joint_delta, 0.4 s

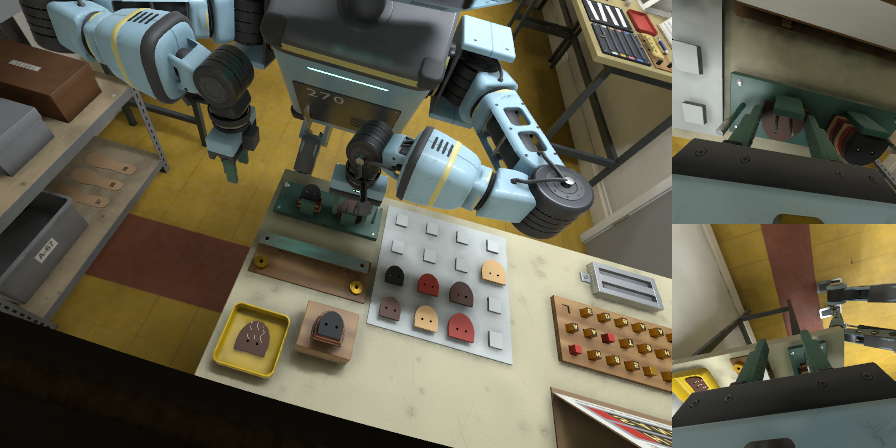R joints 134 46 -90 132 -78 91 -4, 374 -167 110, 0 0 -100, -100 0 0, 46. L joints 124 28 -96 132 88 -86 104, 343 81 29, 0 1 -100, 1 -100 -1, 59. Torso joints 329. Base. Camera 794 61 650, -55 0 -84, -23 96 15

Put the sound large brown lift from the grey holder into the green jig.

L492500492500487504500492
